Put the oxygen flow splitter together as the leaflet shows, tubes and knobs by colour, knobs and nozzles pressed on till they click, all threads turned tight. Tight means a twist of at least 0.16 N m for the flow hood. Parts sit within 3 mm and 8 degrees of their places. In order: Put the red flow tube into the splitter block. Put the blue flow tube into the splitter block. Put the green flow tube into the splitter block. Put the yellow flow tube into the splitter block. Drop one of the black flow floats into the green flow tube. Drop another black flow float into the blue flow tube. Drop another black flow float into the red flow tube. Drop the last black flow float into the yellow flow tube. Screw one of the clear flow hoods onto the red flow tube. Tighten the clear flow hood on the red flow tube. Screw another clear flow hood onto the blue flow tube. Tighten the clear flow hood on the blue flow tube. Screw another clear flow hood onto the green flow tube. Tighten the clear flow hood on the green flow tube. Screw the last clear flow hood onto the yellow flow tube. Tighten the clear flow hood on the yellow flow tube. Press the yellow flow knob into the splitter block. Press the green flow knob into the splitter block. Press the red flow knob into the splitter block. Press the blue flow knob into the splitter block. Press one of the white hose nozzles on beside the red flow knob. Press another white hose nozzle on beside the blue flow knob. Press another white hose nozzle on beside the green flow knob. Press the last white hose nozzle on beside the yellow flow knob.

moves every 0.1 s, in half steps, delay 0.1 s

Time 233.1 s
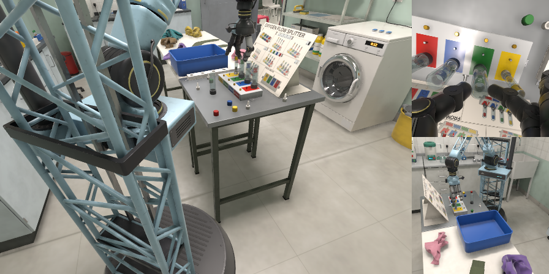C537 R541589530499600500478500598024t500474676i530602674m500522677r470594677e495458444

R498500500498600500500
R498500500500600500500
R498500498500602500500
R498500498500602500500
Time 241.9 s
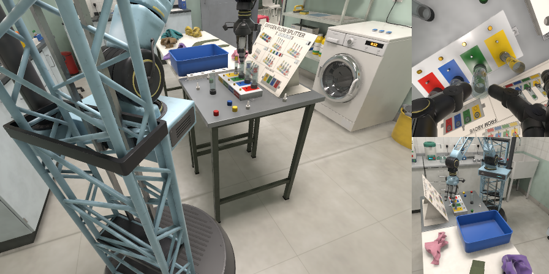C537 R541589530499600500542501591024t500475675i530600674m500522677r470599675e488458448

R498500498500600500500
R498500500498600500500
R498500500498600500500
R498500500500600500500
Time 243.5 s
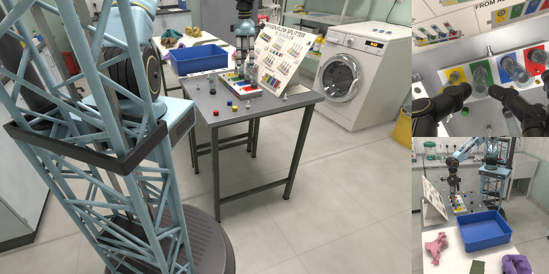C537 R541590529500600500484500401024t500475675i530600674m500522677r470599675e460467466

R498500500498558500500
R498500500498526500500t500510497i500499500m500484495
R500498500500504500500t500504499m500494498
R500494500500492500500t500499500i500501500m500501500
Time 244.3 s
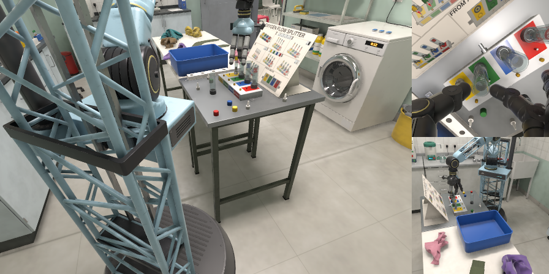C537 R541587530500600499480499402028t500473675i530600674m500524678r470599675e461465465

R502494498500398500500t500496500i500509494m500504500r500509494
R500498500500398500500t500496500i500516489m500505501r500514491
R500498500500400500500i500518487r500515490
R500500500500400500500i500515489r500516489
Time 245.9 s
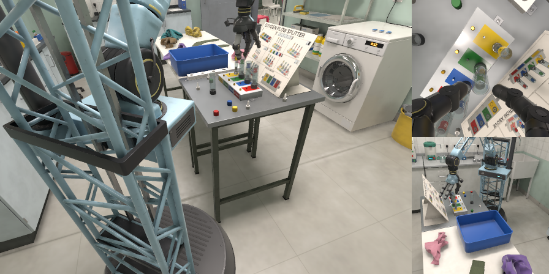C537 R541586530500600500545501589037t500468676i530624657m500529678r470624657e489457446

R500498500500400500500
R500498500500400500500
R502500500500400500500
R500502498500400500500
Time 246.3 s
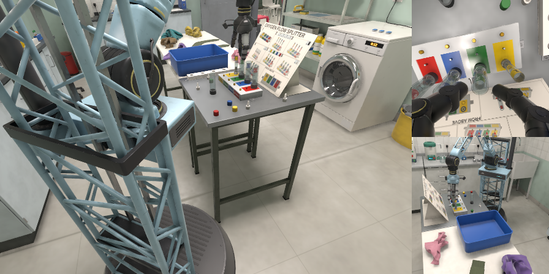C537 R541586530500600500466500594037t500468676i530624657m500529678r470624657e495457442

R500500498500400502500
R500500500500400502500
R500500500500400500500
R500502500500400500500
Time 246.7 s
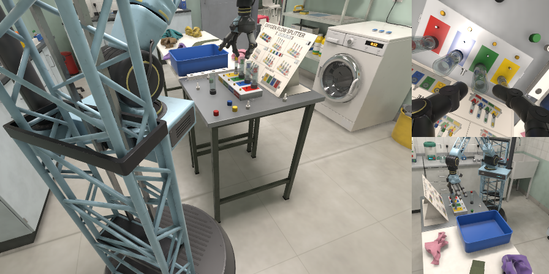C537 R541586530500600500417500556037t500468676i530624657m500529678r470624657e502458438

R500500500500400500500
R502502500500400500500
R500502500500400500500
R498506500500400502500
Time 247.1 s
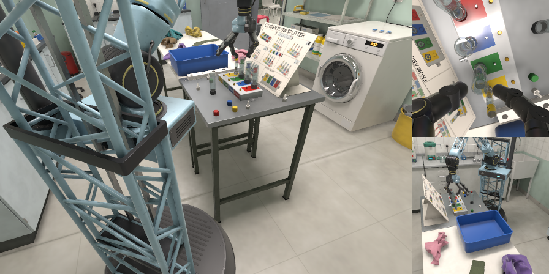C537 R541586530500600499401500488037t500468676i530624657m500529678r470624657e509460434

R500508500500400502500
R502512498500400500500m500499500
R500510500502404500500t500504500m500496500
R500510500502410500500m500495500
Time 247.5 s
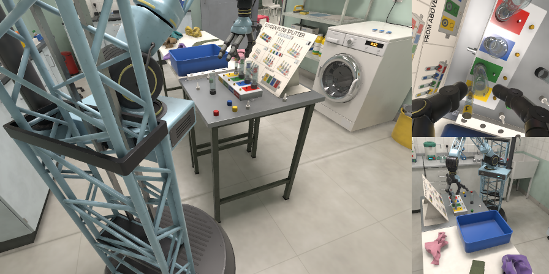C537 R541588529500600499433500426037t500468676i530624657m500529678r470624657e517464431

R500508500500438500500t500504500m500495500
R500506500500472500500t500504500m500495500
Rt500500501m500499500
Rt500505498i500497503m500492497r500497503
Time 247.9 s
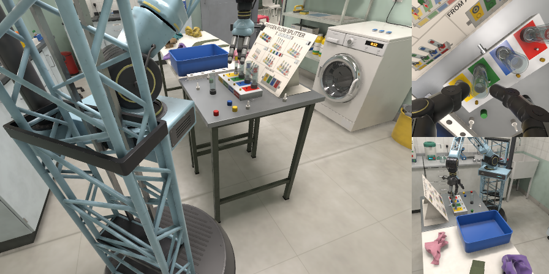C537 R541590530500600500464500407028t500472676i530624657m500524678r470624657e521465430

Rt500510497i500494505m500483494r500494505
Rt500514495i500493506m500479492r500493506
Ri500492506r500492506
R500500500500510500500t500516494i500492506m500475490r500492506
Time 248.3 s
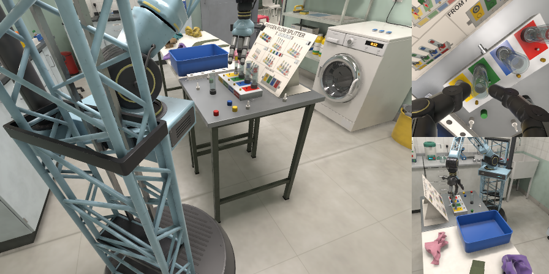C537 R541590530500600500464500407025t500474675i530618663m500522677r470618663e521465430

R500500500500542500500t500518494i500492506m500473489r500492506
R500500500500574500500i500492505r500492505
R498500500500592500500i500492505m500473489r500492505
R500500500500598500500i500492505r500492505
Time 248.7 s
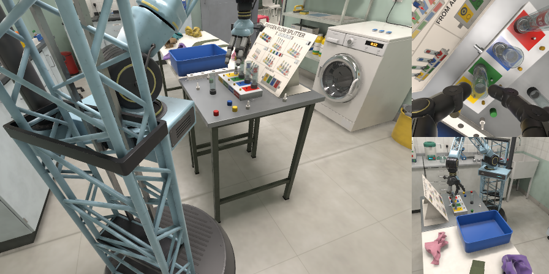C537 R541590530500600500434500425024t500474675i530609669m500522677r470609669e516463432

R500500500500600500500i500492505r500492505
R500500500500600500500i500492504r500492504
R500500500500600500500
R500500500498602500500i500495502r500495502
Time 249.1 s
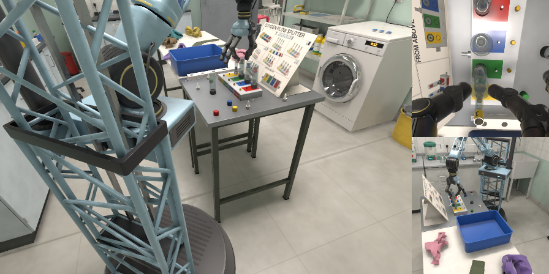C537 R541590530500600500401500486024t500474675i530599674m500522677r470599674e509460436

R498500498498602500500
R498500498500602500500
R498500498500602500500i500498501r500498501
R498500500500602500500
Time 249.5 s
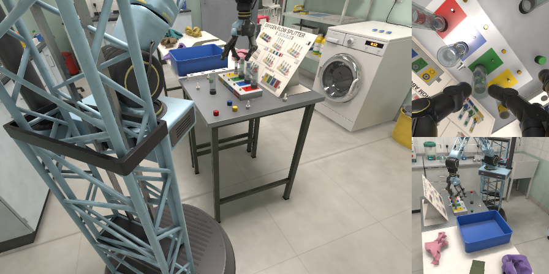C537 R541590530500600500417500556024t500474675i530596675m500522677r470596676e501459440

R498500500500600500500
R498500498500600500500
R498500498498602500500
R498500498498602500500
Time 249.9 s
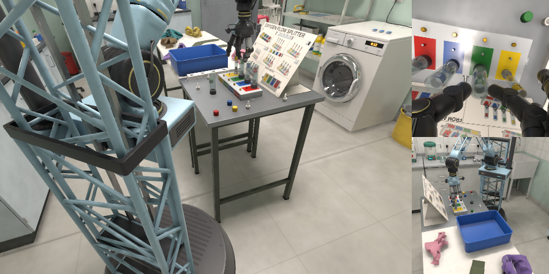C537 R541590530500600500483500599024t500475675i530595676m500522677r470595676e494458444

R498500500500602500500
R498500500500600500500
R498500500500600500500
R498500500498602500500
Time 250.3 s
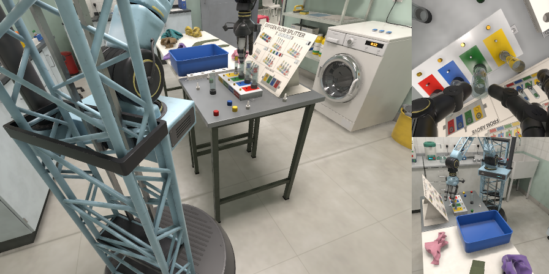C537 R541590530500600500553500585024t500475675i530595676m500522677r470595676e487458449

R498500498498602500500
R498500500500602500500
R498500500500602500500
R498500500500602500500e460508527
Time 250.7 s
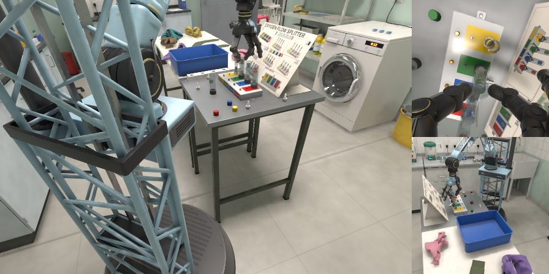C537 R541590530500600500596500528024t500475675i530595676m500522678r470595676e480459453

R498500500500600500500
R498500500500600500500
R498500500498602500500
R498500500498602500500
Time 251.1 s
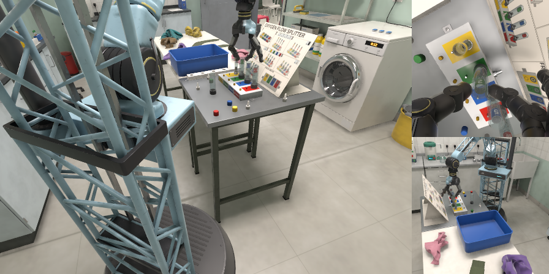C537 R541590529500600500594500466024t500475675i530595676m500522678r470595676e473461458

R498500500500600500500
R498500500500598500500
R498500500500596500500
R498500500500594500500
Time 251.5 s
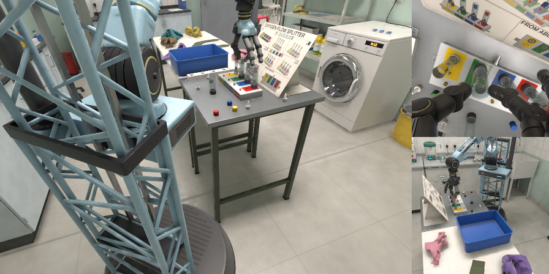C537 R541590529500600500542500409024t500475675i530595676m500522678r470595676e466464463

R498500500500586500500
R500500500500566500500
R498500500500546500500
R498500500500534500500
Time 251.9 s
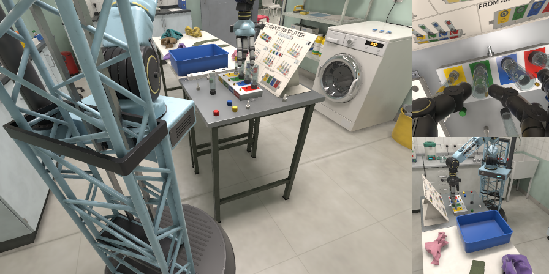C537 R541590529500600500494500400024t500475675i530595676m500522678r470595676e461466466

R498500500500532500500
R500500500500534500500
R500500500500532500500
R500500500500524500500
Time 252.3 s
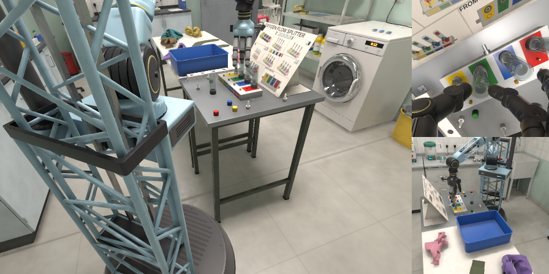C537 R541590529500600500474500403024t500475675i530595676m500522678r470595676e459468468

R498500500500518500500
R500500500500496500500
hold
hold
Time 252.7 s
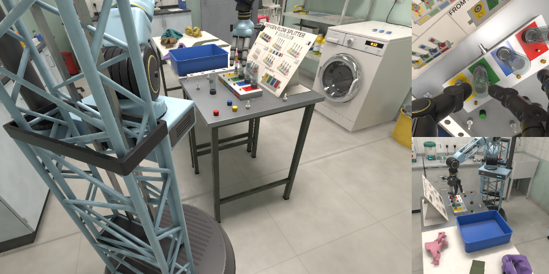C537 R541590530500600499471499404024t500475675i530595676m500522678r470595676e459468468

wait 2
R500498500t500510497m500483494
Rt500502499m500497499
Rt500499500m500501500
hold
Rt500499500
R500496500m500500499
R500486500t500496500m500503500
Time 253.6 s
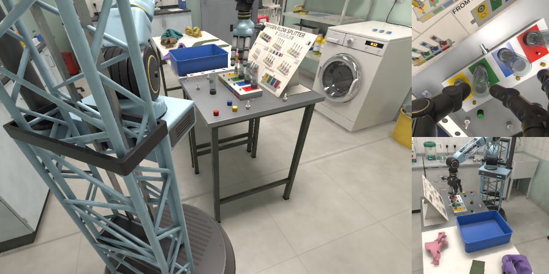C537 R541590530500600500470500405028t500473676i530595676m500525678r470595676e459468468

R500470498500494500500t500492500i500513493m500508500r500514493
R491446493500474500500t500493500i500520489m500508500r500520489
R482432487500448500500t500496500i500520488m500505500r500519488
R473440482500424500500i500517488m500501500r500515489
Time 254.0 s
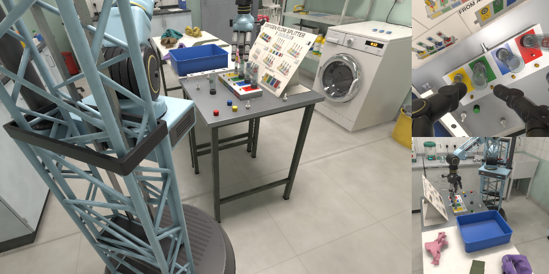C537 R538579528500600500495500400043t500466676i530614665m500532678r470614666e458462462

R470460478500408500500i500511491r500511491
R466480479498400500500i500508494r500508493
R464486479498398500500r500505496
R464492477500398502500i500502498
